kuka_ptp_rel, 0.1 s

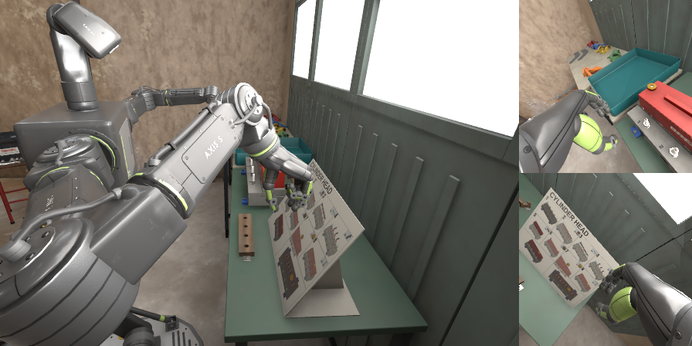R joints 102 80 -76 124 81 -84 44, 412 -325 1136, -1 0 -100, 100 1 -1, 25, tips 15 27 124, 24 67 126, 6 67 125, -10 40 66, -21 39 60. L joints 107 78 -101 98 55 -78 91, 514 519 1075, 26 -7 -96, -44 -90 -5, 44, tips 15 -17 124, 24 -76 126, 7 -76 125, -10 -40 66, -22 -39 60. Torso joints 446. Base. Camera 204 -732 1403, 32 86 -40, 94 -34 3

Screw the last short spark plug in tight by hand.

END
